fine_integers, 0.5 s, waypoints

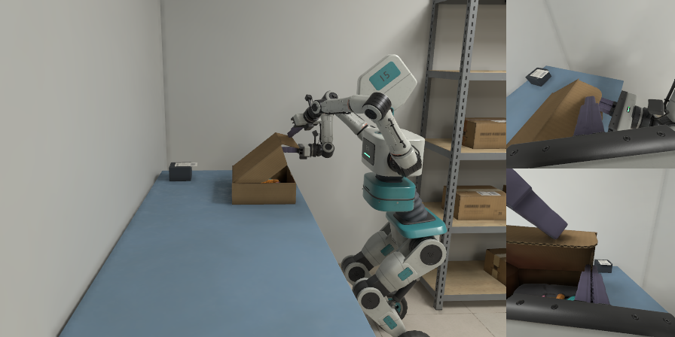R 565 -146 181, 100 -4 1, -4 -100 -7, 2. L 494 -91 266, 41 -70 -58, -86 -51 0, 0. Base. Camera 712 2005 611, -2 -97 -24, -100 2 0
56473,-14589,18145,-21985,1161,-22147,248,49434,-9057,26630,21213,-12147,10963,0,0,0,0

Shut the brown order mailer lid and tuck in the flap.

56476,-14543,18303,-21947,1273,-22234,411,49972,-9084,24768,22025,-11632,10943,401,-7,0,-1
